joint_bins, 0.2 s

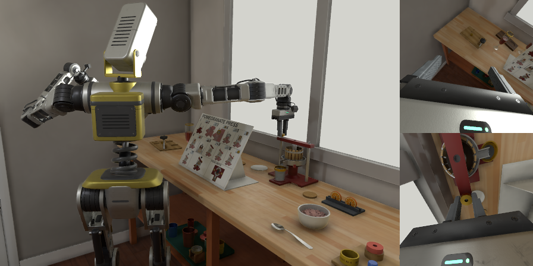R joints 25 95 -33 56 -82 86 111, 275 -710 209, 0 0 -100, -53 85 0, 25. L joints 55 48 -21 112 -109 87 7, 515 214 380, 63 -44 -64, -58 -82 0, 110. Torso joints 458. Base. Camera -1215 -235 551, 97 -5 -22, -5 -100 0

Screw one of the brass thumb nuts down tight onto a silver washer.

125 130 128 129 132 125 212 35 128 128 128 128 128 128 128 255 128 128 128 128
